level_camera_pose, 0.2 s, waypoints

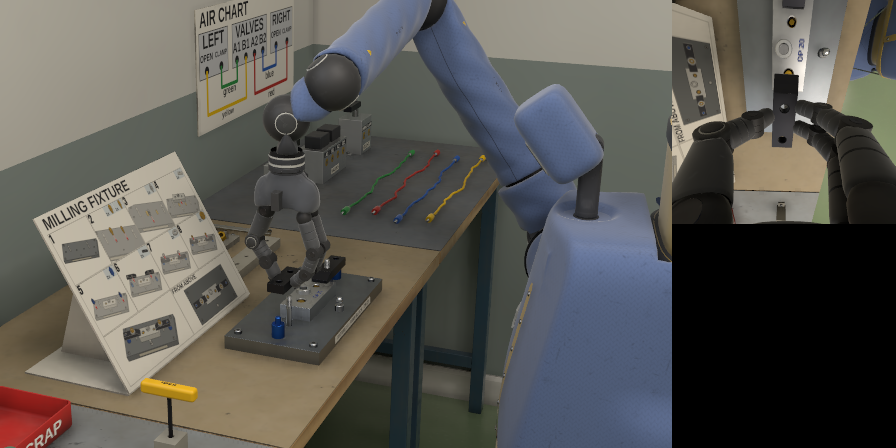R -72 645 1607, 1 100 0, 94 0 -35, 24, tips 0 -24 176, 15 23 178, -15 23 178. Base. Camera 766, 1 33 94, 100 -2 0
R482661652501600500594500465024t500500500i500500500m500500500 B500500500

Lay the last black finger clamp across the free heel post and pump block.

R482663647501600499594499466009t500522491i500482494m500481493
